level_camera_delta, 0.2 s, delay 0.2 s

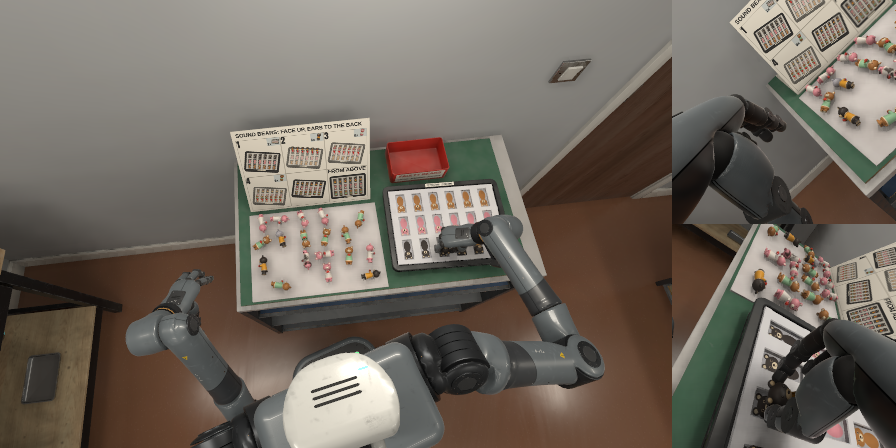R 338 1134 346, 0 100 0, -98 0 17, 12, tips 17 27 123, 25 64 125, 6 45 64, -14 43 57. L -360 982 162, 1 100 0, -6 0 -100, 96, tips 17 13 122, 29 -106 123, 6 -107 125, -18 -107 121. Base. Camera 2093, -1 93 36, 100 1 0

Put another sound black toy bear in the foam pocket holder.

R501515500500498500501t500499500i500501500m500500500r500500500 L500500500 B500500500
